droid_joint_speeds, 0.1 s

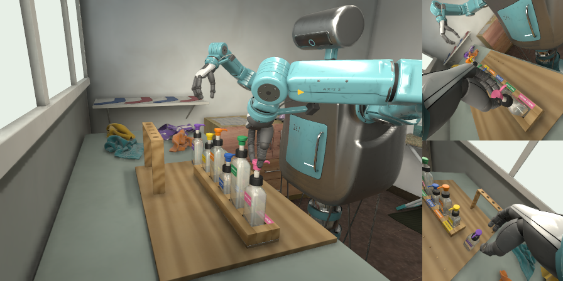R joints 126 90 -86 120 107 -79 20, 390 -342 312, -6 19 -98, 95 32 0, 44, tips 15 17 124, 24 77 125, 6 76 126. L joints 121 55 -109 100 137 -71 -66, 435 204 221, 0 0 -100, 22 98 0, 17, tips 15 -30 124, 25 -61 126, 7 -63 125. Torso joints 299. Base. Camera 749 745 447, -32 -90 -28, -94 33 2

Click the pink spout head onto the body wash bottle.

[0.00, 0.00, 0.00, 0.00, 0.00, 0.00, 0.00, 0.54, 0.000, 0.000, 0.000, 0.000, 0.000, 0.000, 0.000, 0.000, 0.000, -0.06, 0.00, -0.01, 0.01, -0.04, 0.05, -0.02, 0.98, 0.000, 0.000, 0.000, 0.000, 0.000, 0.000, 0.000, 0.000, 0.000, -0.001, 0.000, 0.000, 0.00]
